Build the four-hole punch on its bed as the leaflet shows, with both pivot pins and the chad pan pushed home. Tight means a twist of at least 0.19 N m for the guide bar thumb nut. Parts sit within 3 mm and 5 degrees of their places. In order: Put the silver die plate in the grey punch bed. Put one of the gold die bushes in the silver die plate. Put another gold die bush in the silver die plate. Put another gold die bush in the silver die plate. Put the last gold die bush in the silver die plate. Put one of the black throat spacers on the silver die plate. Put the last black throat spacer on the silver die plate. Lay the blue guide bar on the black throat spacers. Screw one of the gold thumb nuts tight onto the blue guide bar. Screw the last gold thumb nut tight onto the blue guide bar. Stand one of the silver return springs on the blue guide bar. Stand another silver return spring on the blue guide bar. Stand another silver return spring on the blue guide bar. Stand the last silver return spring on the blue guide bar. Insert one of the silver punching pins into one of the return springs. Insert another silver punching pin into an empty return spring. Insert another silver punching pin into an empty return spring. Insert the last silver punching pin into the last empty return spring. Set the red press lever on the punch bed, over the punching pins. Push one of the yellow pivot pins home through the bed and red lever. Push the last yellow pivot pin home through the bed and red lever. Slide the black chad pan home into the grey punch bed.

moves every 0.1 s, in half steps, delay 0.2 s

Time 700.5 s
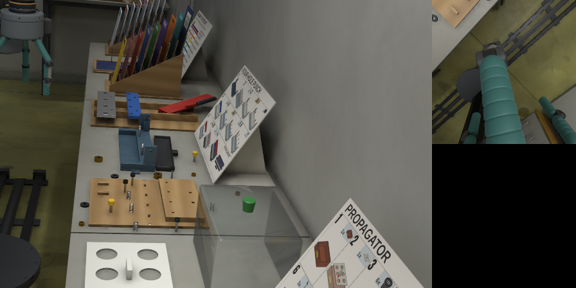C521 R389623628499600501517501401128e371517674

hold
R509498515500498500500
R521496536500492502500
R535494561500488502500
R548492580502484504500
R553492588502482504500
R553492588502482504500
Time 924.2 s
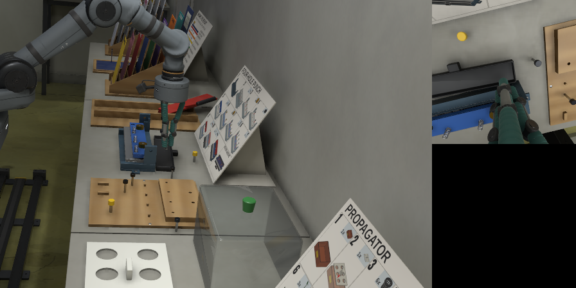C521 R480669685500600499564499423010e431570664

R444490594e462510555
R444492596
R444492594
R446492594
R446492594
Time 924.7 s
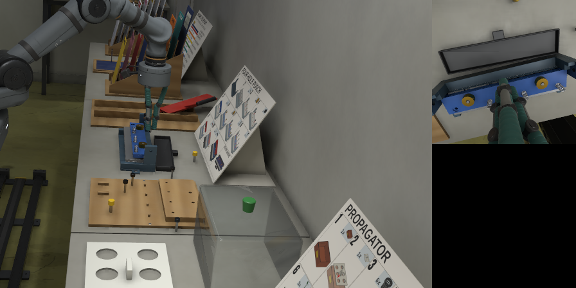C521 R464666714500600499564499423010e419573681

R449496590
R463514567
R479530538
R493524517
hold
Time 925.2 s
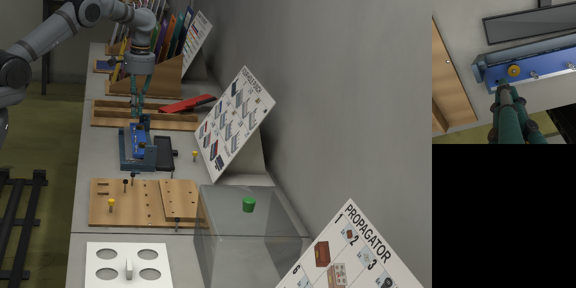C521 R452666734500600498564498423010e414579692

hold
R500500498
hold
R500502500
R500510498
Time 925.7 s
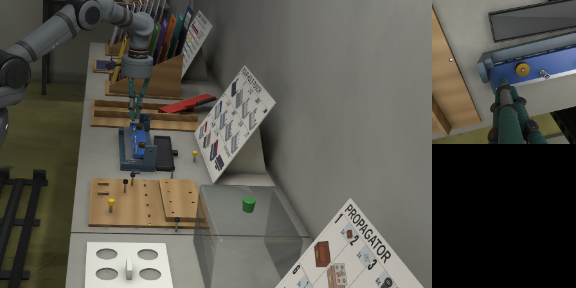C521 R451669737500600499564499423010e413581693

R500518498
R500516498
R500510500
R500506500
hold
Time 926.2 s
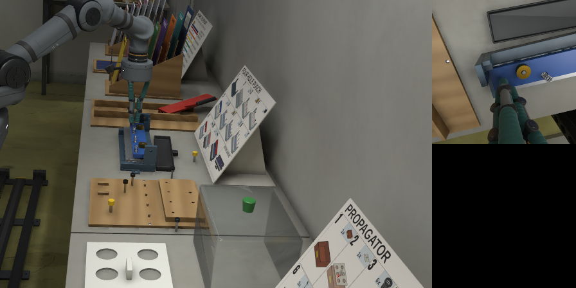C521 R450672736500600499564499423010e413581694

hold
R500504502
hold
R498502504
hold
hold
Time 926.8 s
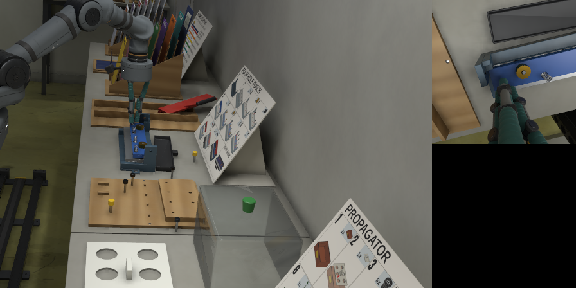C521 R450672736500600499564499423010e413581694

R500504500
hold
hold
R500500500
hold
hold
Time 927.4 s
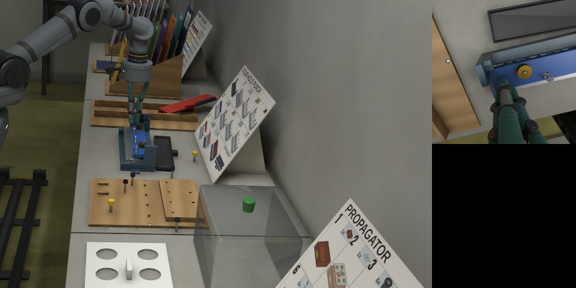C521 R450673737500600499564499423010e413582694

R500500500500500500510
R500500500500500500508
hold
hold
hold
hold
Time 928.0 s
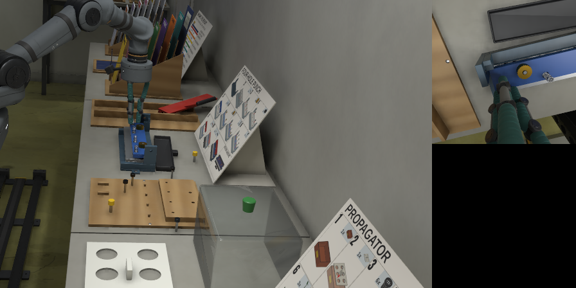C521 R450673736500600499564499423018e413582694

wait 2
R502472496
R505446486500500500508
R513440457
R522454425
R530476404
R530496394e505460442
